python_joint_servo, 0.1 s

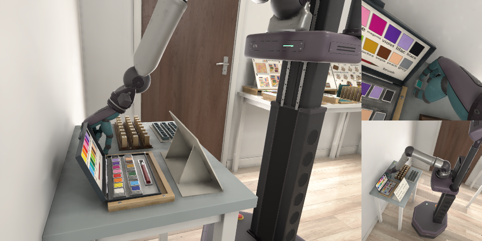R joints 8 80 -8 77 8 -13 8, 644 -138 17, 0 0 -100, 92 -38 0, 15, tips 15 25 125, 15 68 126, 6 43 74, -9 40 66, -21 39 59. Torso joints 849. Base. Camera 774 505 300, -52 -81 -28, -85 53 5
arm.servo_j([0.133, 1.399, -0.135, 1.341, 0.141, -0.226, 0.132])
arm.gripper.move(0.015)
arm.move_thumb(0.015, 0.025, 0.125)
arm.move_index(0.015, 0.068, 0.126)
arm.move_middle(0.006, 0.043, 0.074)
arm.move_ring(-0.009, 0.040, 0.066)
arm.move_little(-0.021, 0.039, 0.059)
torso.move(0.849)
base.move(0.000, 0.000, 0.000)

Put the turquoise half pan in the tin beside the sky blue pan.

arm.servo_j([0.132, 1.401, -0.136, 1.340, 0.141, -0.227, 0.132])
arm.gripper.move(0.011)
arm.move_thumb(0.015, 0.031, 0.125)
arm.move_index(0.016, 0.062, 0.126)
arm.move_middle(0.006, 0.044, 0.074)
arm.move_ring(-0.009, 0.041, 0.066)
